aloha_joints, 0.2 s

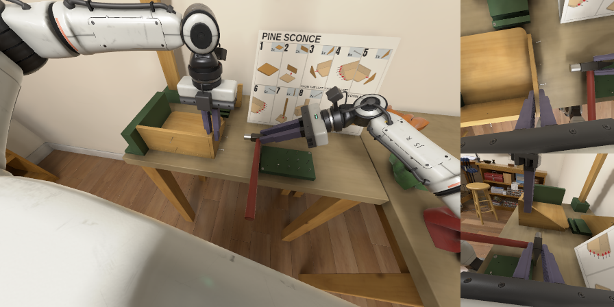R joints 64 26 -64 75 -62 67 -67, 508 42 55, -15 86 -50, 99 17 -1, 20. L joints 107 44 -100 107 102 -88 71, 437 187 77, 0 0 -100, 16 -99 0, 10. Torso joints 294. Base. Head 20 52. Camera 141 26 415, 58 21 -79, 34 -94 0
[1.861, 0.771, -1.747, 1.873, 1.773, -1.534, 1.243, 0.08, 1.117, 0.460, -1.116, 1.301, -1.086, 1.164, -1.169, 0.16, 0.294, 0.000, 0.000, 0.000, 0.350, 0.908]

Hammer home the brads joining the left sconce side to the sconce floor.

[1.861, 0.772, -1.747, 1.874, 1.774, -1.533, 1.243, 0.00, 1.180, 0.306, -1.115, 1.040, -1.082, 1.218, -1.246, 0.00, 0.294, 0.000, 0.000, 0.000, 0.348, 0.908]
